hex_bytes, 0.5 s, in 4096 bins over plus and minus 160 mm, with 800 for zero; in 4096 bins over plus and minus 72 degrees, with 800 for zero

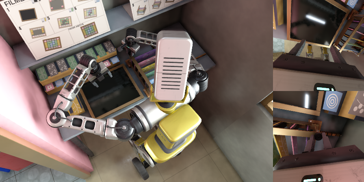R -57 1114 864, -7 99 14, -78 -14 61, 25. L -199 1001 589, 19 98 10, 81 -21 55, 85. Base. Camera 2049, -1 89 46, 100 1 0

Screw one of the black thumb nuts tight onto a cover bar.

8008008008017FC80196F800800800800800800398800800800
